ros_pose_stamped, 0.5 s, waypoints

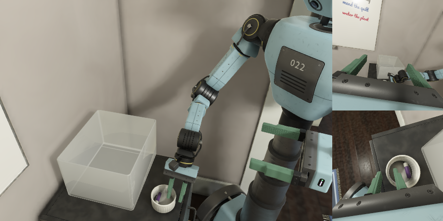R 470 -60 53, 41 30 -86, 67 -74 6, 32. L 417 165 460, 53 -84 -7, -84 -54 2, 110. Camera 783 393 814, -41 -70 -58, -87 50 2
right_pose: {position: {x: 0.4704, y: -0.0603, z: 0.0530}, orientation: {x: -0.898, y: -0.351, z: -0.257, w: 0.069}}
right_gripper: {position: 0.0320}
left_pose: {position: {x: 0.4172, y: 0.1650, z: 0.4600}, orientation: {x: 0.644, y: -0.347, z: 0.595, w: 0.333}}
left_gripper: {position: 0.1100}

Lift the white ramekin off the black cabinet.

right_pose: {position: {x: 0.4697, y: -0.0595, z: 0.0436}, orientation: {x: -0.898, y: -0.351, z: -0.257, w: 0.069}}
right_gripper: {position: 0.0000}
left_pose: {position: {x: 0.4173, y: 0.1649, z: 0.4600}, orientation: {x: 0.644, y: -0.347, z: 0.595, w: 0.333}}
